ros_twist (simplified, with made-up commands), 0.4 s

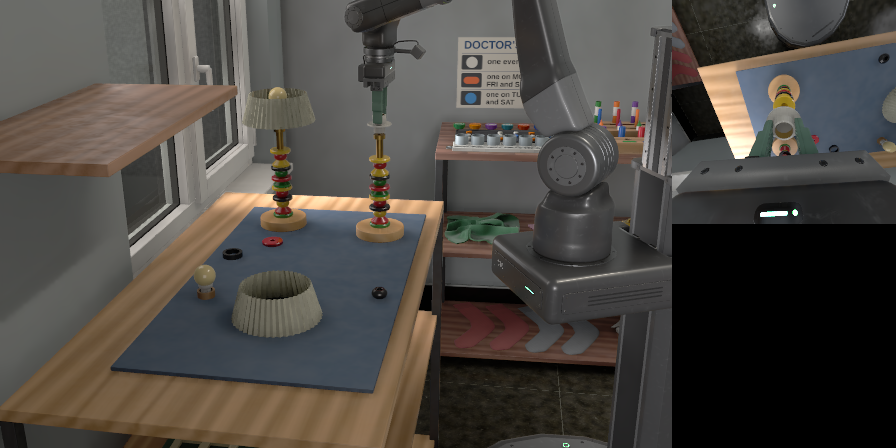R 321 -404 288, 0 0 -100, 49 87 0, 29. Base. Camera 838 1338 699, -22 -91 -34, -97 24 -2

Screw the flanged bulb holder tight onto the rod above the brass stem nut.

twist: {linear: {x: -0.002, y: 0.000, z: -0.011}, angular: {x: 0.00, y: 0.02, z: -0.80}}
gripper: {position: 0.022}
cmd_vel: {linear: {x: 0.000, y: 0.000}, angular: {z: 0.000}}
